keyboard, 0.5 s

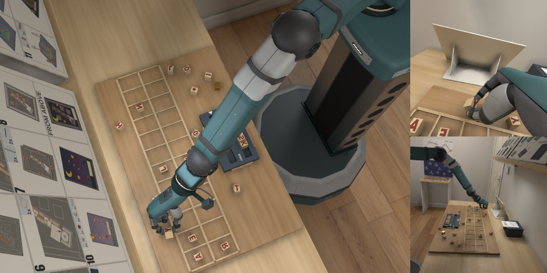R -74 1144 222, 9 88 -46, -98 0 -20, 8, tips 15 29 125, 16 60 126, 6 44 71. Base. Camera 1206, 2 92 39, 100 -2 0

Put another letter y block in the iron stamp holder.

> d71 r20 w76 i4 q4 j1 x8
